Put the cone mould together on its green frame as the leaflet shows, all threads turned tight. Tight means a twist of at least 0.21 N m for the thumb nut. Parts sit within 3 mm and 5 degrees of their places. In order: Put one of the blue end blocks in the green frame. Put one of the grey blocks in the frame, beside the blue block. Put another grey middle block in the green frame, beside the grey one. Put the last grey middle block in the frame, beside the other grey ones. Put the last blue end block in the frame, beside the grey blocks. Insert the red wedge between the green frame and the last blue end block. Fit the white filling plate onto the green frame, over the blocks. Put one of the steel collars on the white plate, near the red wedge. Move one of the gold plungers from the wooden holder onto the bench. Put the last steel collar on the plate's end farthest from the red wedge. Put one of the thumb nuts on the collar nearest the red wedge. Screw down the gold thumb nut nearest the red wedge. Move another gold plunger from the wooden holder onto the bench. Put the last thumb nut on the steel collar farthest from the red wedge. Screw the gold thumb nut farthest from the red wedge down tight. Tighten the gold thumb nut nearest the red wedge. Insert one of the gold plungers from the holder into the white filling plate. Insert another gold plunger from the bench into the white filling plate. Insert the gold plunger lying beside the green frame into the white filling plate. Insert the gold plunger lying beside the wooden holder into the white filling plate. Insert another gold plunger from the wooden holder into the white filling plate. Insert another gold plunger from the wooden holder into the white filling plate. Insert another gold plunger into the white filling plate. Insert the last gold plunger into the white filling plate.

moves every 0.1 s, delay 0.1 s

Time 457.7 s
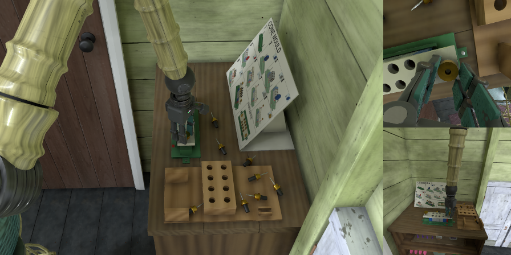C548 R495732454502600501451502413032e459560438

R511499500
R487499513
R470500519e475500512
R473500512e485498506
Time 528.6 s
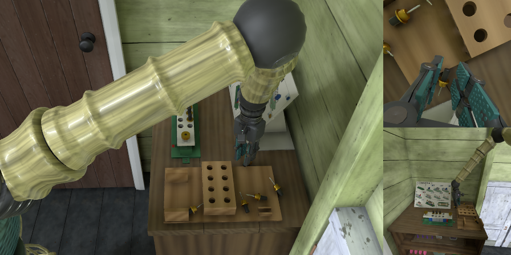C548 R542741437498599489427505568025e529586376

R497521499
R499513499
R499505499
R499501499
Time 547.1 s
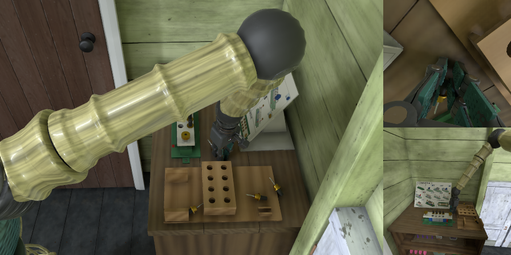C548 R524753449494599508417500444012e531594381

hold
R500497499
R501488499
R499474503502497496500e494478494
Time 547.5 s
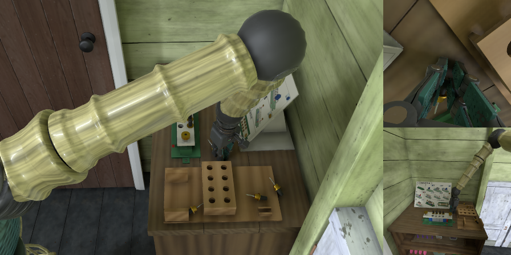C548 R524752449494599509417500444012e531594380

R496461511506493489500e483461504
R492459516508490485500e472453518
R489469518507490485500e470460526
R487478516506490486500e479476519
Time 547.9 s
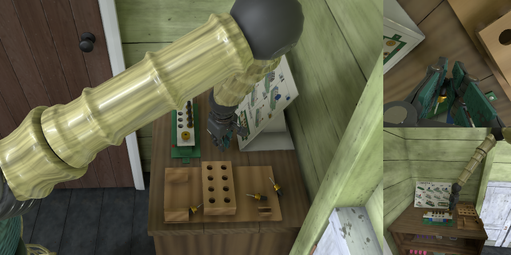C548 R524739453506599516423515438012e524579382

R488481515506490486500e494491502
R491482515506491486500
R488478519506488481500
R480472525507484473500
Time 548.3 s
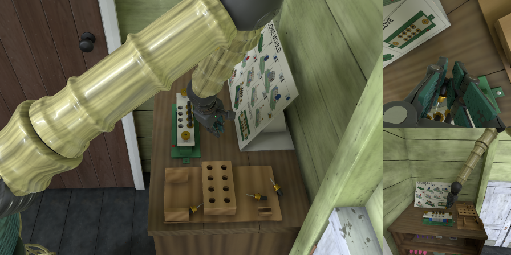C548 R519730459524594525438535430012e520573385

R473469529507482467500
R469470529505482464500
R468475527502484464500
R472482523500486465500
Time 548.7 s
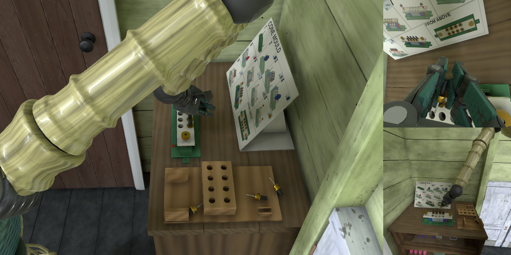C548 R510718470553574541478559422012e514573396

R477488519499488467500
R479492516497491468500
R478494516495493467500e435520569
R478497516493495466500e432528566
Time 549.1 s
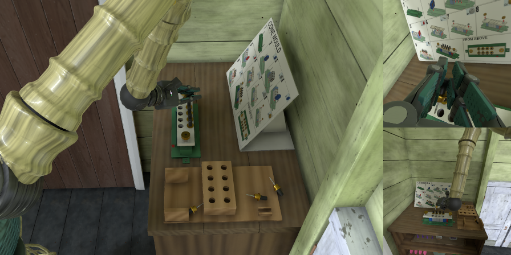C548 R500711479574543552522557421012e492574427

R480501515492497465500e432536561
R482505514491499464500e431543556
R485511512489501464500e434550549
R487517510488502467500
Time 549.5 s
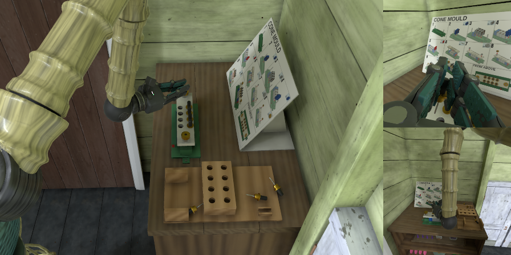C548 R491711486584510554549529418012e464588452

R492524506491502478500e447549530
R497529502495502489500e462541520
R499527499497502496500
R501523498
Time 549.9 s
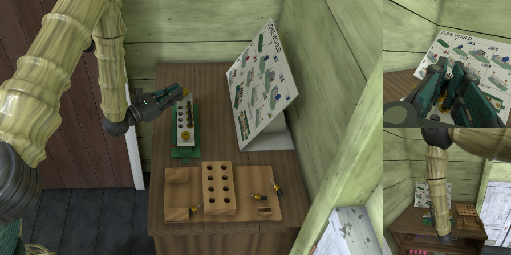C548 R487720490584488552553501415012e442608466

R501513499
R500504500500500500500
hold
hold
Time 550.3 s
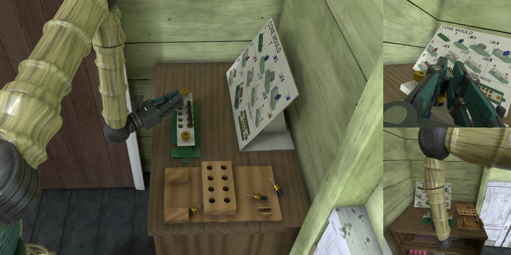C548 R488726490585488551552499414012e441614468

hold
R499502499
R498504499
R498505499
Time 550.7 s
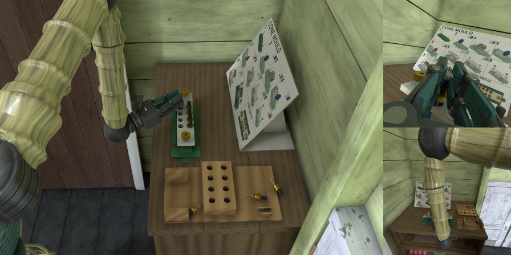C548 R487726489585488551552499414012e441614468

R499505500
R500505500
R500505500
R500505499
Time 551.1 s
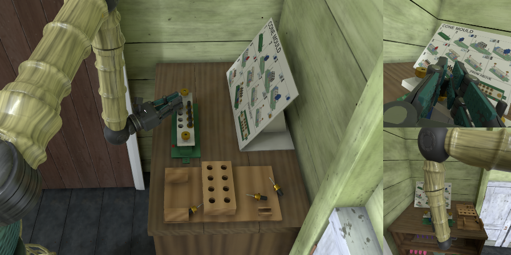C548 R487729489585488551552499414012e441617468

R500504499
R500503499
hold
hold
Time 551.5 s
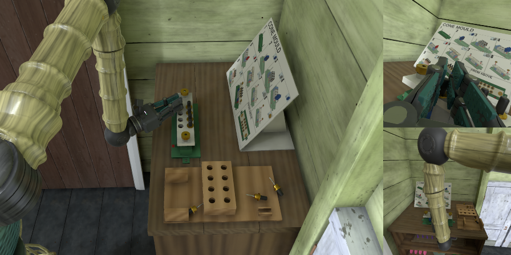C548 R487730489585487551552499414012e440618468

R500500500500500500500
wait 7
R500500500500500500518
hold
hold
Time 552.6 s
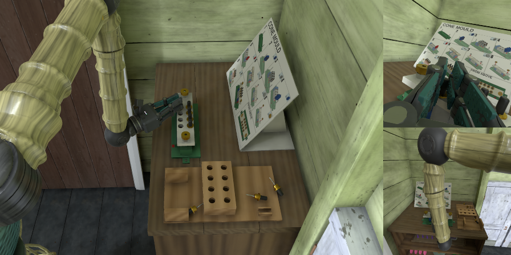C548 R487730489585487551552499414015e440618468

hold
R498499499
R492500495
R487499491500500501500
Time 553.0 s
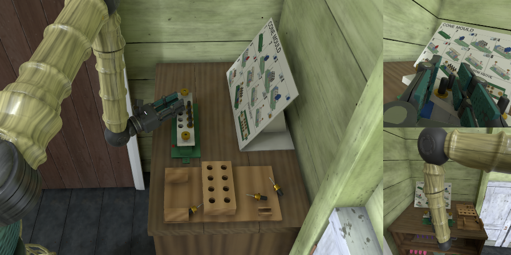C548 R487730489585487551552499414030e440618468

R488494487499501503500
R495487482499502505500e509480495
R509479473498504508500e504464493
R523474465497505512500e503452489
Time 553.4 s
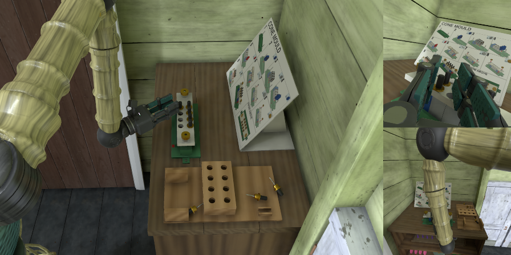C548 R483728484586491551551501414030e440614468

R531474459496506514500e520447482
R536479454495508515500e538450475
R540488450495509516500e548456470
R540497449495509516500e552463468
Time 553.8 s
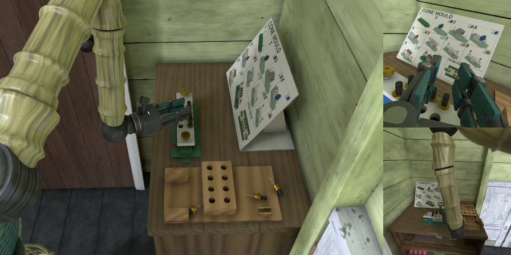C548 R494718466590511543542505410030e448593460

R538505449494509517500e553471465
R537511450494510518500e554475462
R538517451494511518500e556479459
R539520453493511519500
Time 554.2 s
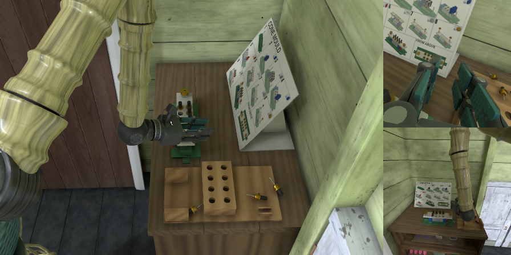C548 R511719444588537529528508404030e471580445

R541521456493511519500
R542520458494512519500
R540518461494514519500
R537515466494514518500e530486458
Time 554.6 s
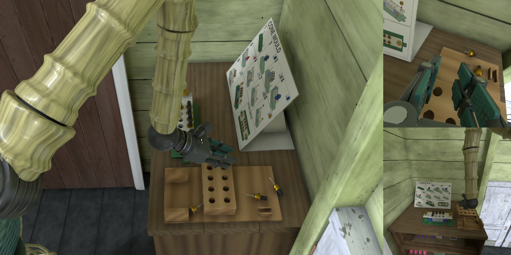C548 R528729424578562511510505401030e492574426

R527510477496511514500e525491465
R516506487499508509500e515495478
R507502494e505498492
Re500500499
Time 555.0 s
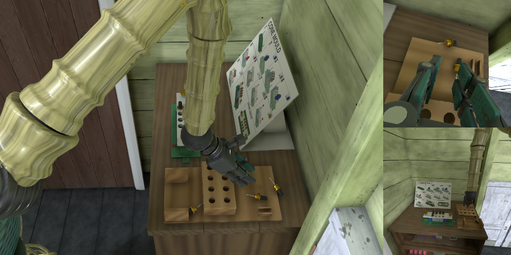C548 R540734413563577496493501400030e503570411

hold
hold
R504505495499501500503
R509511490
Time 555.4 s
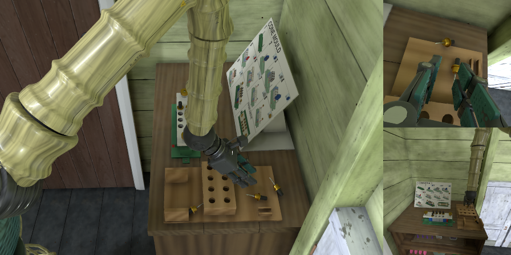C548 R541734413563578495492501400030e503570411

R514518486
R517523483
R518523488
R515520495
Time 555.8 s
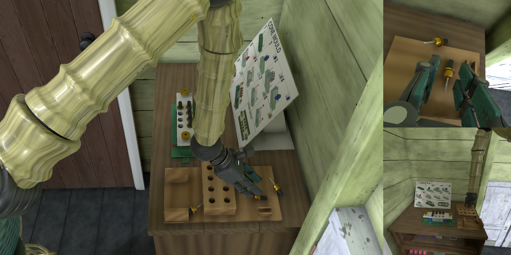C548 R546741407563578494491499400033e509577408

R510513500
R504507500
R502502500
hold
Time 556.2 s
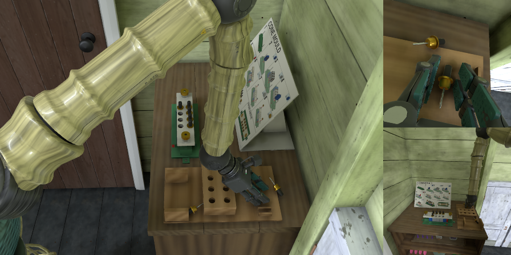C548 R551748406563578494491499400033e513583408

hold
hold
R500501500500500500490
R500501500500500500490
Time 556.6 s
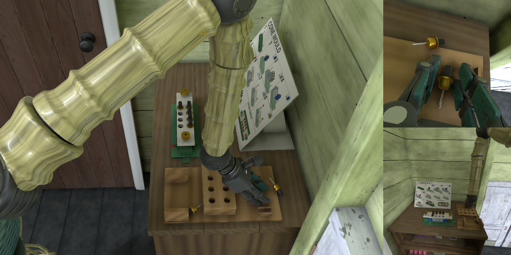C548 R551748406562578494491500400033e514583407

R500501500500500500490
R501501500500500499493
hold
hold
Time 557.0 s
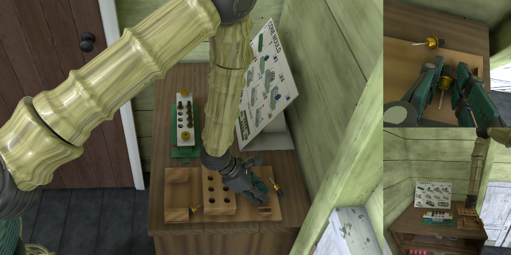C548 R551748406563578494491500400023e514583407

R497497500500500500490
R493492500
R488485503501503500500
R486479506503507501500
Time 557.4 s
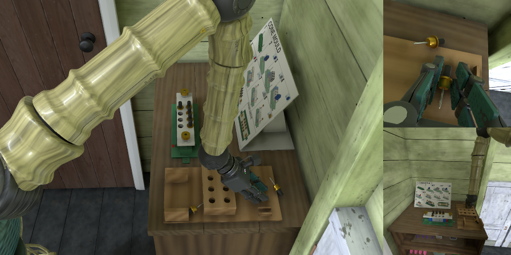C548 R550746406563578494491500400023e513582407

R488478514504513502500
R494481525504519503500e473480519
R497485534504523504500e466485530
R494487537503523504500e468489528
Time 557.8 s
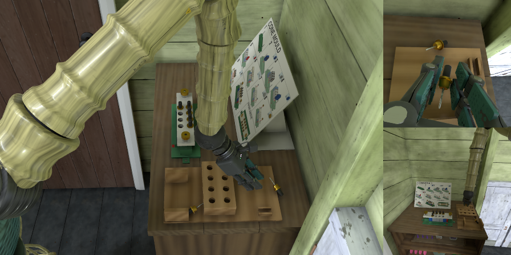C548 R546738414558580486469505405023e505573411

R490488536502522503500e488494508
R488488533501521502500e509498488
R484489536501523502500e512503489
R478491542499527503500e507510500
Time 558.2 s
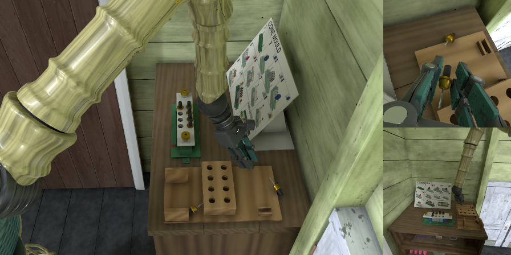C548 R542732429547583471440506420023e500570415

R472495547497530502500e503520513
R469504548495533501500e502532523
R472516541494534500500e501545531
R481531530493531499500e501554532
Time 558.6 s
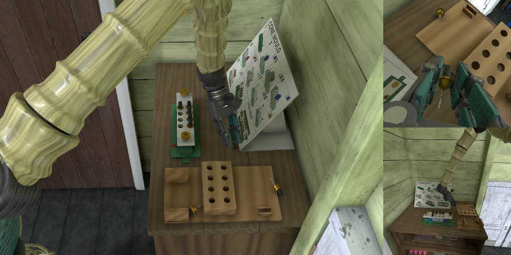C548 R530732450527582450411501455023e501578420

R490538518494524499500
R496536508496514499500
R499526501
R499515498
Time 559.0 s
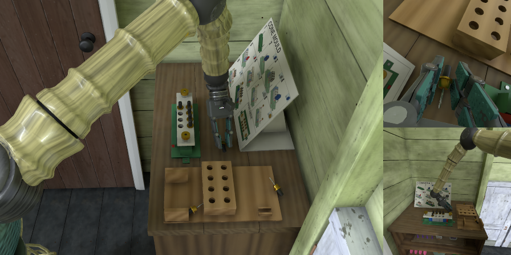C548 R526747457510577437401499483023e502599431

R499507498
R500503499
hold
hold
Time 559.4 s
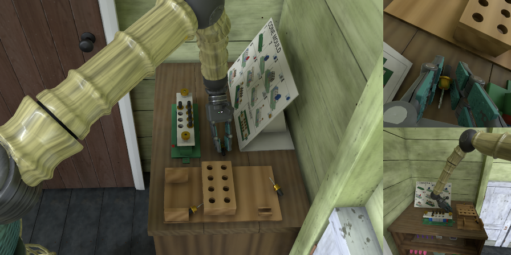C548 R526750457511578438402500482023e501603433

hold
hold
R499500500500501500513
hold
R500499500500500500500
